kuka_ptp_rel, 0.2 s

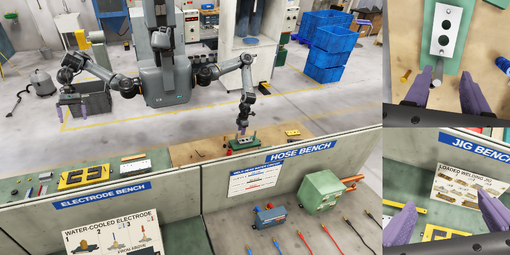R joints 60 135 -30 127 -64 32 -92, 301 -520 1443, 59 -1 -81, 34 -90 26, 94. L joints 66 110 -105 128 -54 -15 9, 175 498 1007, 0 0 -100, 100 -3 0, 44. Torso joints 587. Base. Camera 1315 -181 2072, -76 19 -62, 27 96 -3

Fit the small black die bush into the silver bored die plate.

L: PTP_REL {A1 1.90, A2 -4.28, A3 -0.51, A4 5.57, A5 -3.45, A6 -4.37, A7 9.36}
